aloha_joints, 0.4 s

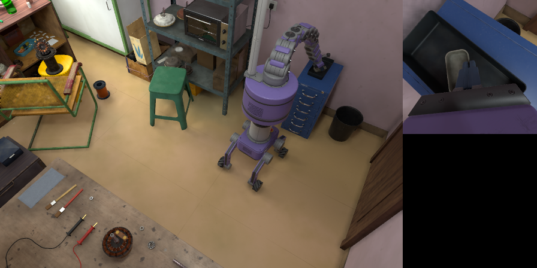R joints -11 30 9 15 -97 6 -59, 731 -110 32, 47 -35 -81, -59 -81 1, 3. Torso joints 71. Base. Camera -1368 -564 1653, 46 39 -80, 64 -77 -1
[-0.194, 0.524, 0.163, 0.259, -1.685, 0.097, -1.035, 0.04, 0.071, 0.000, 0.000, 0.000]

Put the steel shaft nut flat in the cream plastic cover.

[-0.190, 0.526, 0.160, 0.258, -1.679, 0.096, -1.041, 0.17, 0.071, 0.000, 0.000, 0.000]
